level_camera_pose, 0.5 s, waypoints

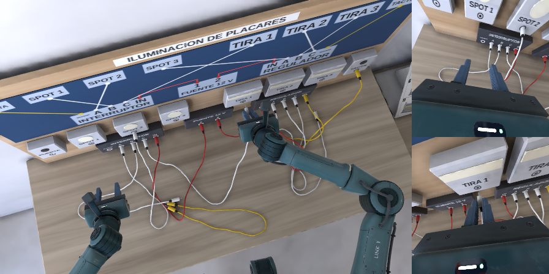R 137 1090 381, -19 70 69, 96 0 27, 11. L -280 1085 144, -20 70 68, 96 0 28, 44. Base. Camera 1269, 0 96 27, 100 0 0
R534772345481570569596500527011 L430771286480570568596500528044 B500500500

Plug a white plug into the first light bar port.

R532773351479571567595500531000
